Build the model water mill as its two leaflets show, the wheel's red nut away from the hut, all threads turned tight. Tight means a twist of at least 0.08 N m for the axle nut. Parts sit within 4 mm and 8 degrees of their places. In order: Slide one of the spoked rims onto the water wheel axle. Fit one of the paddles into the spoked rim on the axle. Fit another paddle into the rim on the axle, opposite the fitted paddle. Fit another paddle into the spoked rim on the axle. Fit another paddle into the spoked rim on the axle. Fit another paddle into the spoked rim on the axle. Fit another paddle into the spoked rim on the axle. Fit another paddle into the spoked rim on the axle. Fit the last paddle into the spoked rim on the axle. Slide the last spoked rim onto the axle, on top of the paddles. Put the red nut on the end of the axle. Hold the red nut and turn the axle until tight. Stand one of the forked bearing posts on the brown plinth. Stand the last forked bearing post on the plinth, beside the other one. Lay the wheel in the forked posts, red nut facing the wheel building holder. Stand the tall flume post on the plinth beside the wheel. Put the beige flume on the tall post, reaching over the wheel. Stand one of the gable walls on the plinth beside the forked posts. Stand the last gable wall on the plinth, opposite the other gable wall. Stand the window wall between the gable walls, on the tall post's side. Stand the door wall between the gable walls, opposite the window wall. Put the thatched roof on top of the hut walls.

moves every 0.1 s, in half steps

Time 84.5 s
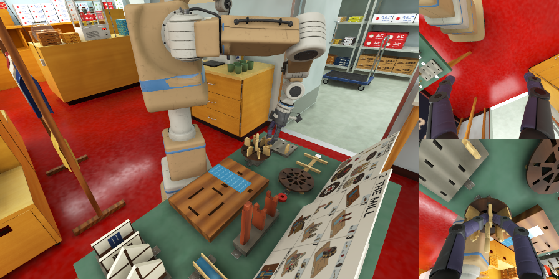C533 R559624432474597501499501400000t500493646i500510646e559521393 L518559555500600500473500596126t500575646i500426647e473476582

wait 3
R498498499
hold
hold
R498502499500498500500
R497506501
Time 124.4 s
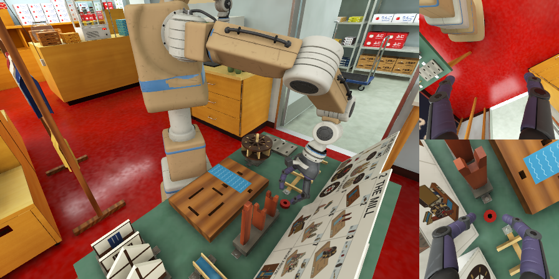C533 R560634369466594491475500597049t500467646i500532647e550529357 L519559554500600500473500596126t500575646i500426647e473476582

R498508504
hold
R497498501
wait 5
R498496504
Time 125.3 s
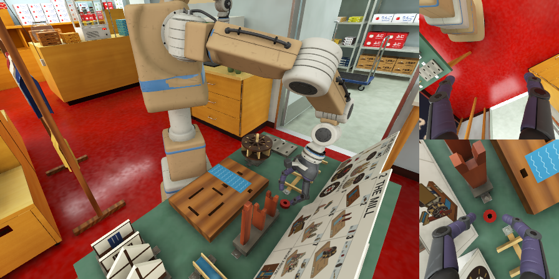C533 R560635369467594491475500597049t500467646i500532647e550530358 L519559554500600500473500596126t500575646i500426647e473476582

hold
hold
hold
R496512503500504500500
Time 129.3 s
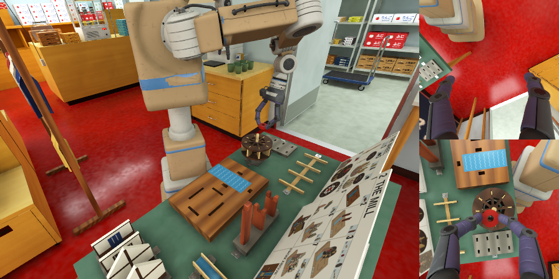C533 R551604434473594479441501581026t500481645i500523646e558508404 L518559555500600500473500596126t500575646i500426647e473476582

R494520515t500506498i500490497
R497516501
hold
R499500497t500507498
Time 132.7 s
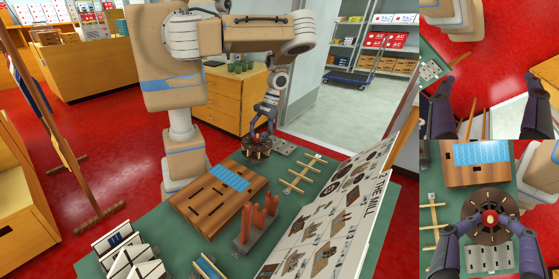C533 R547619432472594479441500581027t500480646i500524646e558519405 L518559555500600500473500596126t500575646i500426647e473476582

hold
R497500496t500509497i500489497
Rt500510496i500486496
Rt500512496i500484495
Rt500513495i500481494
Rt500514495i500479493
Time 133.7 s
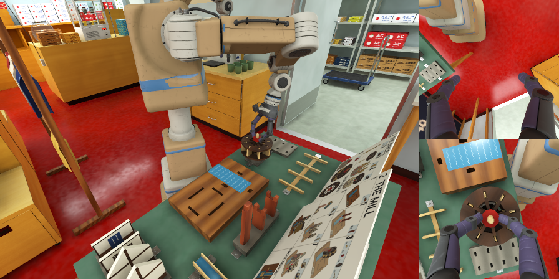C533 R547619432470594485456500590026t500481645i500524646e559520401 L520562548501600499477501597107t500562646i500438647e476476580

R498500495500548500500t500512496i500482495 L521546409481536492500t500493500i500511500
R498498495500532500500t500504499i500494499 L524556399473548488500t500495500i500511500
Rt500499500i500501500 L525558393467556485500t500495500i500511500
R496498498500504500500t500497500i500503500 L522556394463560480500t500494500i500511500e540556505
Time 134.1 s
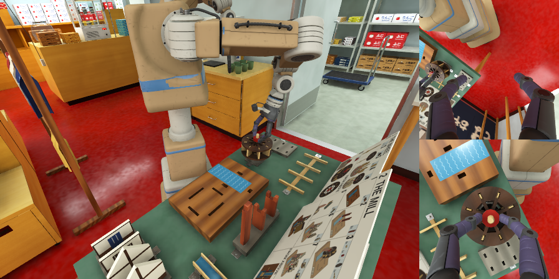C533 R547619432468594491474500596030t500480646i500526647e559522395 L525574527504598479513520597086t500554646i500452647e486484579

Rt500495500i500504500 L520554393461560475500t500493500i500511500e537562508
Rt500489500i500507500 L519552395459558470500t500492500i500511500e534572509
R497498496501500498500i500505500 L521552396460554465500t500492500i500510500
R496494498504500488500t500495500i500502500 L521552396462552460500t500492500i500505500
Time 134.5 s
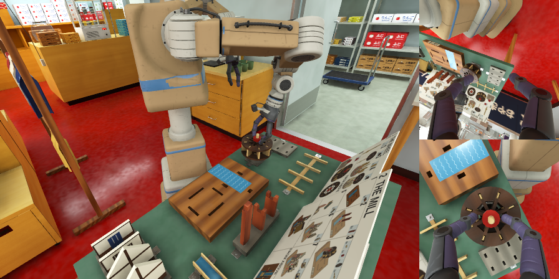C533 R547619432469595491474500597046t500469646i500531647e559522395 L530586504508587451555537574064t500545646i500464647e495498580

R494488499506500476500e501482480 L521550396462548455500t500492500i500504500
R494484499509500471500e502478479 L518552392463546451500t500490500
R494482499510500469500 L520554393463540446500t500497499i500508498
R494484499509500471500 L522554394465534446500t500496500i500501500
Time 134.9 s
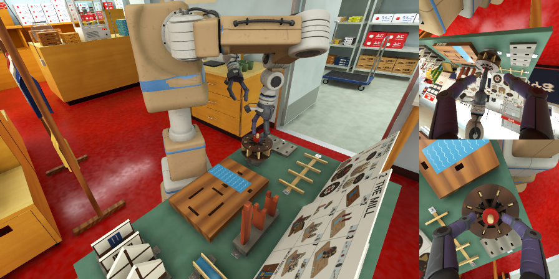C533 R546616432489599497474500597046t500469646i500531647e559518390 L534596481514567427586528543050t500536646i500469646e502518577

R494484499508504472500 L523554392466528444500t500498500i500499500e522618455
R496488500505524482500 L523554392472522447500e521614439
R497494501502548492500 L522552398477514454500e515606429
R498498499499576497500 L521546414483506468500e511584431
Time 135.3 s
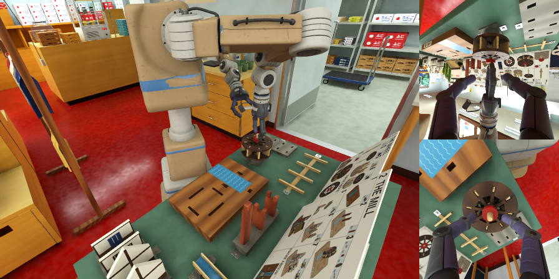C533 R546615432500600500498500600046t500469646i500531647e559517389 L539607459520545413597504525050t500534646i500467647e506541565

R498498499500596500500 L518536432491500482500
R496498498500604500500 L513524455497498492500
R497498501500604500500 L507514470
R497498501500588500500e500508496 L502506483
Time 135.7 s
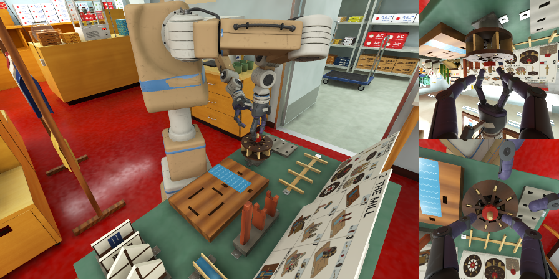C533 R546615432500600500565500576046t500469646i500531647e559521388 L541612450523542412597500525050t500534646i500467647e508550555

R497498501500566500500t500505500i500494500
R497496501500538500500t500511500i500488500 L500498500
Rt500508500i500492500
Rt500504499i500493498
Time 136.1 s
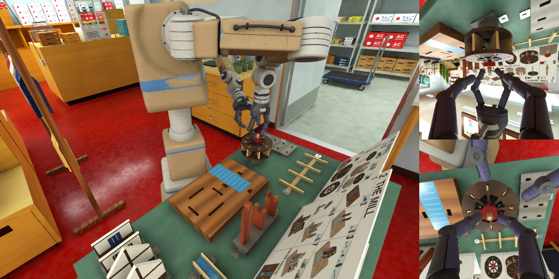C533 R546615432500600500581500559028t500478646i500522647e559521388 L542612449523542412597500526050t500534646i500467647e508550554

R496498498t500503500i500496500
Rt500504499i500493498
Rt500510497i500485495
Rt500501500i500498500
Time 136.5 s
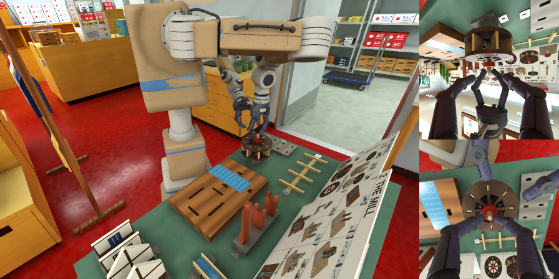C533 R546615432500600500581500559010t500485644i500512643e559521387 L542612449523542412597500526050t500534646i500467647e508550554

Rt500504499i500493498
Rt500496502i500507503
hold
Ri500507503
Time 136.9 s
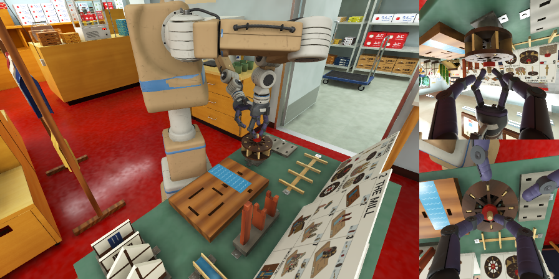C533 R546615432500600500581500559019t500482645i500517646e559521387 L542612449523542412597500526050t500534646i500467647e508550554

Ri500503501
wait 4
R498498504
hold
R496496503
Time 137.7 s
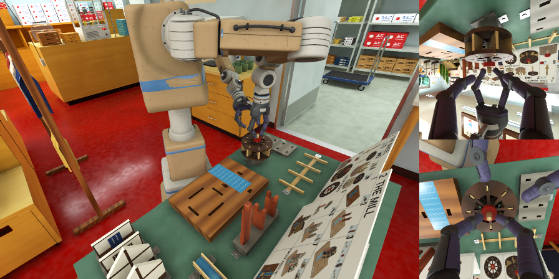C533 R546615433500600500581500559021t500481646i500519647e559521388 L542612449523542412597500526050t500534646i500467647e508550554

hold
hold
L501504485
L506510471
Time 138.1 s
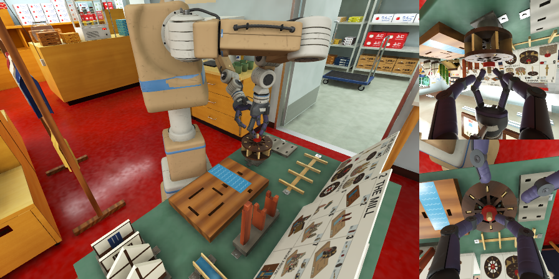C533 R546615433500600500581500559021t500481646i500519647e559521388 L542613448523542412597500526050t500534646i500467647e508551553

R498498499 L506514463
L508516463
L509516462
L508516463
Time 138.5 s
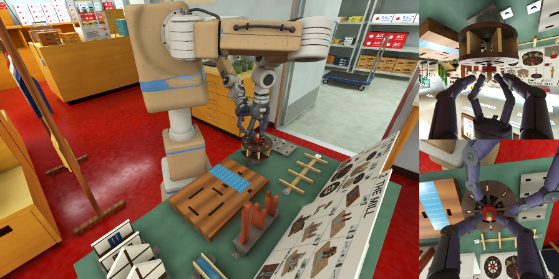C533 R546615433500600500581500559021t500481646i500519647e559521388 L544616440523542412597500525050t500534646i500467647e509555545

L507514465
L505512469t500495500i500505500
L502504483
L498500495t500495500i500505500
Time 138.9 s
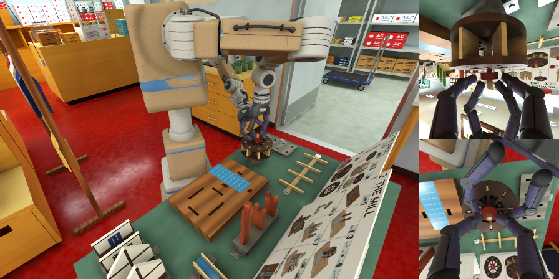C533 R546615432500600500581500559021t500481646i500519647e559521388 L546619434523542412597500525043t500530646i500470647e509557538

Lt500494500i500505500
Lt500494500i500505500
Lt500494500i500505500
Lt500494500i500505500
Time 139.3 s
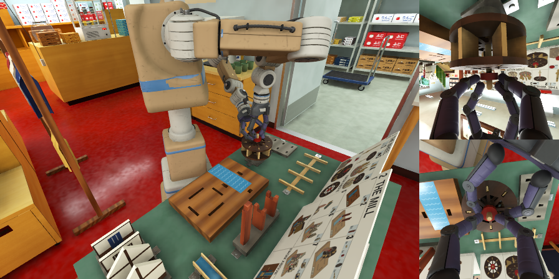C533 R546615433500600500581500559020t500481646i500518646e559521388 L546619434523542412597500526032t500524647i500475647e509557537

Lt500499500i500505500
Lt500498499i500501500
Rt500499501 Lt500491497i500510497
Lt500484494i500519493
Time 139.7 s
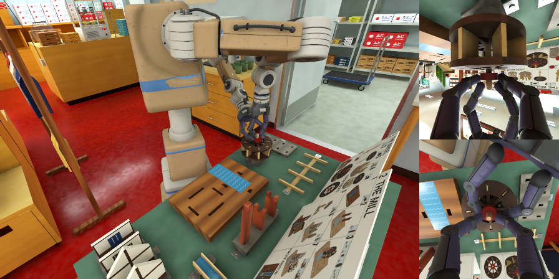C533 R546615433500600500581500559019t500481646i500517646e559521388 L546619434523542412597500526029t500523646i500477647e509557538

Ri500502501 Lt500480492i500526489
Ri500503501 Lt500487496i500518494
Lt500492498i500511497
Ri500504501
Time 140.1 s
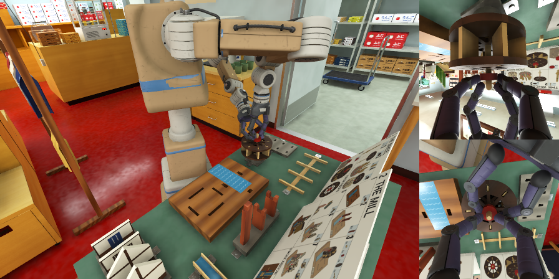C533 R546615433500600500581500559019t500482646i500517646e559521388 L546619434523542412597500526027t500522646i500478646e509557537

hold
Ri500504501
Rt500498500i500504501
hold
Ri500504501
Ri500505501
hold
L496496503
hold
Rt500500501i500505502
Rt500501500 L497496501
hold
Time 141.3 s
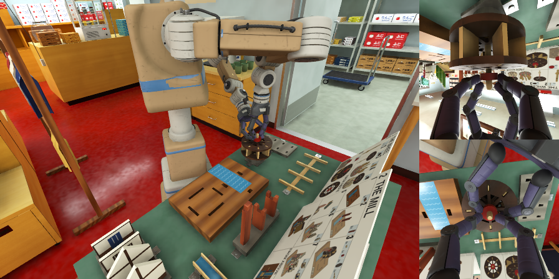C533 R546615432500600500581500559022t500480646i500518647e559521388 L546619434523542412597500526027t500522646i500478646e509557538

Lt500490497i500512496
R495498504t500501500 Lt500488496i500515495
Lt500486495i500517494
Lt500484494i500519493
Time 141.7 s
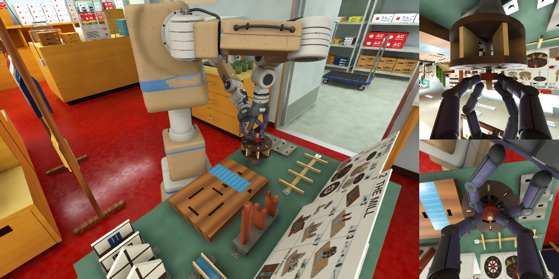C533 R546615433500600500581500559021t500481646i500519647e559521388 L546619435523542412597500526026t500522646i500478646e509557538

Rt500506500i500496501 Lt500483494i500522492
Ri500495500 Lt500482493i500524490
Rt500506500i500494500 Lt500482493
Rt500507499i500493499 Lt500487495i500517494
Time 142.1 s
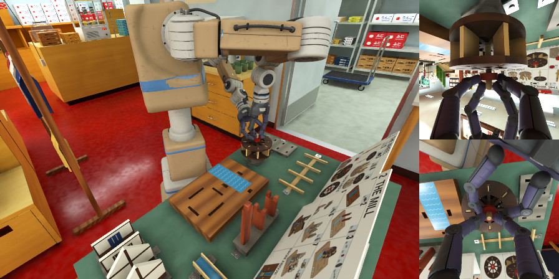C533 R546615433500600500581500559010t500487646i500513647e559521388 L546619434523542412597500526026t500521646i500479646e509557538

Rt500503500i500494500 Lt500489496i500514495
Rt500503498i500495498 Lt500492497i500510497
Rt500510495i500486493
Rt500516492i500478488 Li500511497
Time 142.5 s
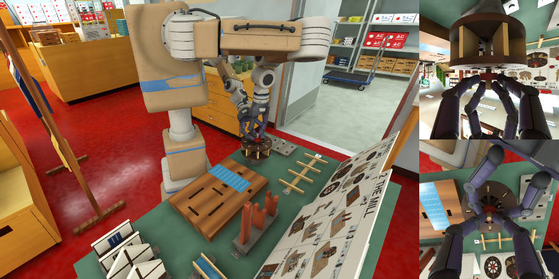C533 R546615433500600500581500559006t500488646i500511646e559521388 L546619434523542412597500526027t500521646i500478646e509557538

R497498501500486500500t500518492i500475487
R496498503500460500500
R496496503500430500500t500517492e500490509
R497496501500402500500
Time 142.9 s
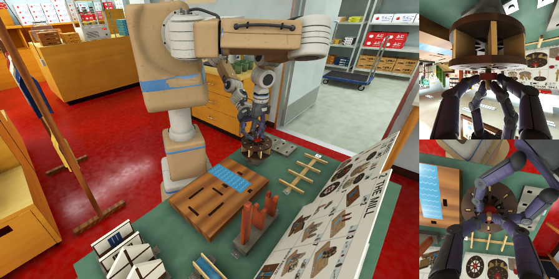C533 R546615433500600500555500583005t500489646i500511646e559520389 L546619434523542412597500526027t500521646i500477646e509557538

R497496501500386500500
R497498501500380500500e500486509
R497496501500378500500
R497496501500380500500
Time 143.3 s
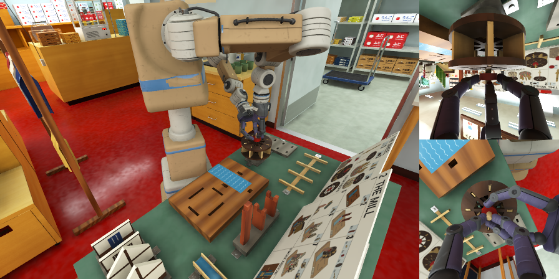C533 R546615433500600500473500596005t500489646i500511646e559517390 L546619434523542412597500526027t500521646i500477647e509557538

R497496501500382500500
R497496501500380500500e500484509
R497496501500378500500
R497496501500378500500
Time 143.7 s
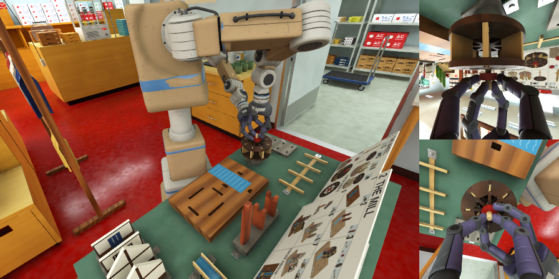C533 R546615433499600500409499541005t500489646i500511646e559514391 L546619434523542412597500526027t500521646i500477647e509557538

R497496501501382498500e498482512
R497498501501382498500
R498496499500382500500
R498496499498380499500
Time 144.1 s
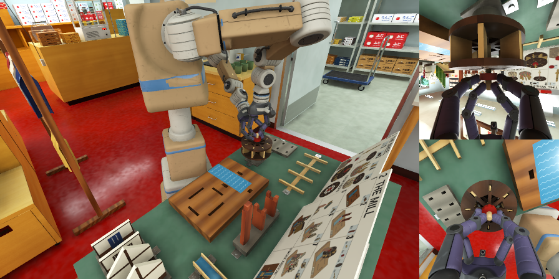C533 R546615433500600500409500458005t500489646i500511646e559511393 L546619434523542412597500526027t500521646i500477647e509557537

R498496499498380499500 Li500514496
R497498501500380500500e500500500 Lt500490497i500516494
R497498501500380500500 Lt500488496i500519493
R498496499500380500500 Lt500489497i500515495
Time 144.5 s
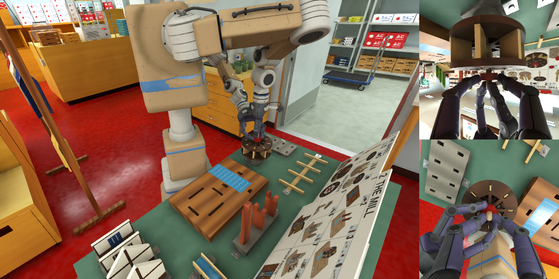C533 R546615433500600500474500403005t500489646i500511646e559510394 L546619434523542412597500526026t500522646i500479646e509557538

R498496499500378500500e500498500 Lt500487496i500517494
R497498501500382500500 Lt500489497i500515495
R497498501500380500500 Lt500487496i500517494
R497496501500380500500e502508492 Lt500489496i500515495
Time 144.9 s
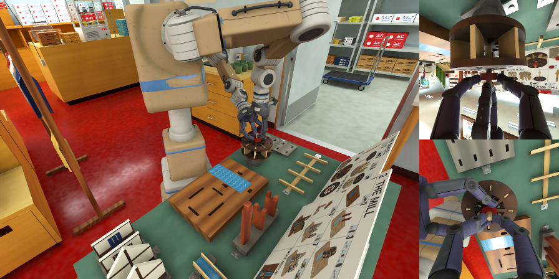C533 R546615433500600499557499418005t500489646i500511646e559509395 L546619434523542412597500526026t500522646i500479646e509557538

R499496502502378501500 Lt500491497i500511496
R497498501500380500500
R497496501500390500500
R497496501500414500500 Li500511497
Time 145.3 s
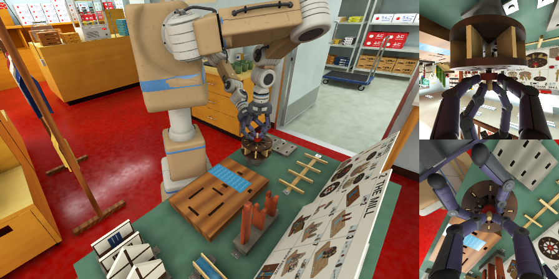C533 R546615433500600499599500484005t500489646i500511646e559509395 L546619434523542412597500526027t500522646i500478646e509557538

R497496501500444500500t500509496i500487494
R497498501500474500500t500501500i500499500
R497498501500492500500t500498500i500502500
Rt500496500i500504500
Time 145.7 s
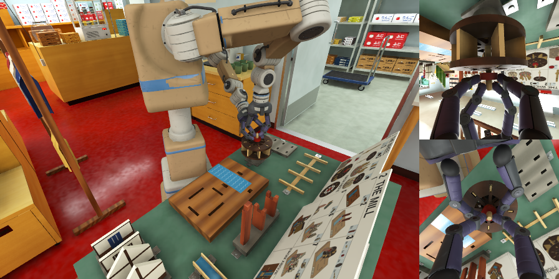C533 R546615433500600500600500503010t500487646i500513647e559508395 L546619434523542412597500526027t500522646i500478646e509557538

Rt500494500i500506500
Rt500494500i500506500
Ri500503500
hold
Rt500497500i500501500
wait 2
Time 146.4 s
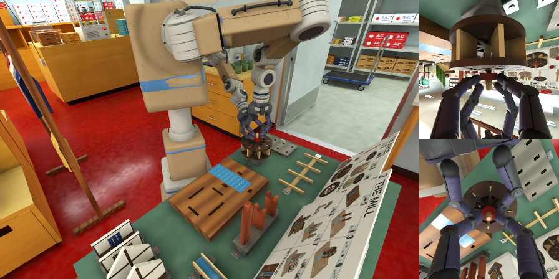C533 R546615433500600500600500503021t500481645i500518646e559508395 L546619434523542412597500526027t500521646i500478646e509557538

Rt500498501
hold
R497498501500514500500 L497498501
R497498501500540500500t500498501
R497498501500570500500 L497498501
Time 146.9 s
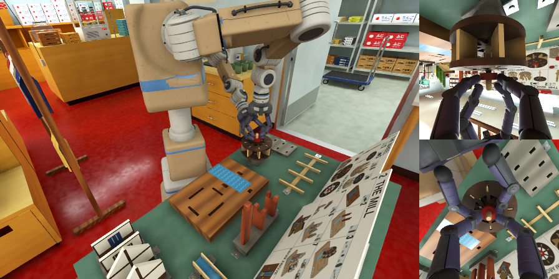C533 R546615433500600500599500484022t500480646i500518646e559509395 L546620434523542412597500526027t500521646i500478646e509557537

R496498503501596498500
R497498501501614498500
R497498501500618500500t500501500e501510494
R497498501500618500500
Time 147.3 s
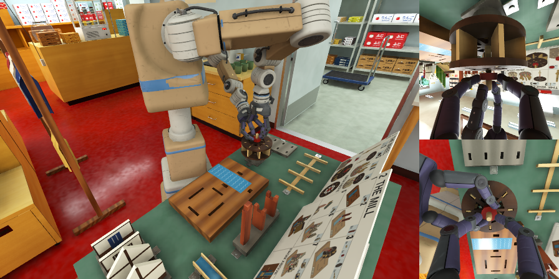C533 R546615433500600500556500417022t500479646i500518646e559512393 L546620434523542412597500526027t500521646i500478646e509557537

R497496501500620500500t500502499
R497496501500618500500
R497498501500618500500t500501500
R497500501498618499500
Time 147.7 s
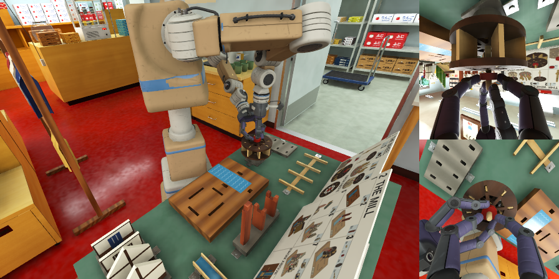C533 R546615433500600500475500403021t500481646i500518646e559515391 L546620434523542412597500526027t500521646i500478646e509557537

R497498501498618499500e501512498
R497496501500620500500
R497496501500620500500
R497498501500618500500
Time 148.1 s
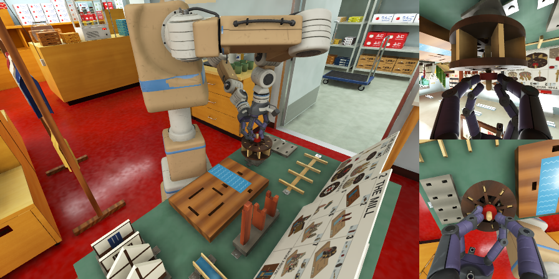C533 R546615433500600500410500455020t500482646i500518646e559518389 L546620434523542412597500526027t500521646i500478646e509557537

R497500501500620500500t500499500e500510496
R497498501498620499500
R497498501498620499500t500498500
R497498501500618500500e499512497
